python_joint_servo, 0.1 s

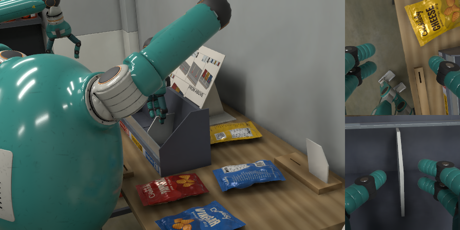R joints 124 47 -105 116 107 -58 24, 377 -35 100, 4 7 -100, 47 88 8, 35, tips 0 -27 145, 12 25 146, -12 25 146. L joints 97 108 -63 121 -79 94 -5, 378 410 255, 24 14 -96, 73 -68 8, 60, tips 0 39 145, 12 -38 147, -12 -38 147. Torso joints 474. Base. Camera -705 -1018 672, 71 60 -36, 63 -78 -7
right.servo_j([2.169, 0.814, -1.837, 2.025, 1.870, -1.007, 0.415])
right.gripper.move(0.035)
right.move_thumb(0.000, -0.027, 0.145)
right.move_index(0.012, 0.025, 0.146)
right.move_middle(-0.012, 0.025, 0.146)
left.servo_j([1.686, 1.880, -1.103, 2.109, -1.378, 1.635, -0.089])
left.gripper.move(0.060)
left.move_thumb(0.000, 0.039, 0.145)
left.move_index(0.012, -0.038, 0.147)
left.move_middle(-0.012, -0.038, 0.147)
torso.move(0.474)
base.move(0.000, 0.000, 0.000)

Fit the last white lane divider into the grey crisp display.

right.servo_j([2.206, 0.840, -1.807, 2.018, 1.930, -1.053, 0.382])
right.gripper.move(0.039)
right.move_thumb(0.000, -0.029, 0.145)
right.move_index(0.012, 0.027, 0.146)
right.move_middle(-0.012, 0.028, 0.146)
